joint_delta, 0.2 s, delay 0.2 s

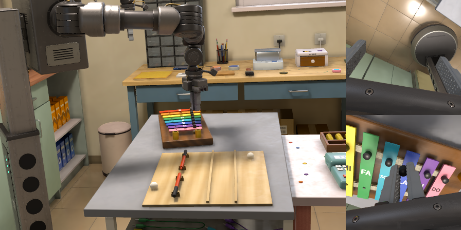R joints 86 26 -107 89 -72 -3 -33, 540 -211 907, 0 0 -100, 11 -99 0, 12. L joints 129 38 -124 110 -72 25 137, 498 308 1156, 0 0 -100, -34 -94 0, 110. Torso joints 816. Base. Camera -386 -1871 1413, 43 86 -27, 89 -46 -7

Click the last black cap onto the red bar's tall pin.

R520334465331518574508488 L500500500500500501500500 B500500500
